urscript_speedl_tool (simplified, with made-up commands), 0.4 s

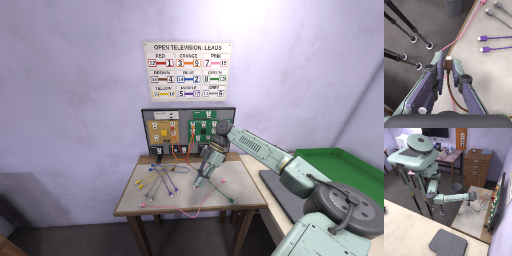R 29 445 382, -47 78 -40, -50 14 85, 13. Base. Head -3 27. Camera 567, 0 45 89, 100 0 0

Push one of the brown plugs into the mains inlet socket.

speedl(in_tool([-0.049, -0.033, -0.203, -0.78, 0.18, 1.03]), a=5)
rq_move(255)
set_base([0.000, 0.000, 0.000])
set_head([0.00, 0.00])
